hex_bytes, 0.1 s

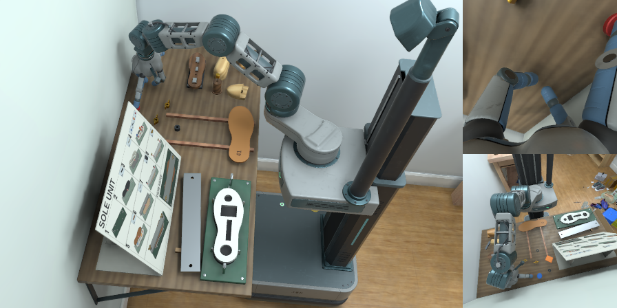R -214 1333 1278, 0 99 17, -95 -5 30, 15, tips 0 -17 158, 125 0 137, 0 17 157, -124 0 138. Base. Camera 1357, 5 81 58, 100 -7 0

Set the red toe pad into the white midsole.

7EB7AE7F4800800800E7A800800800800800800800800800800800800800800800
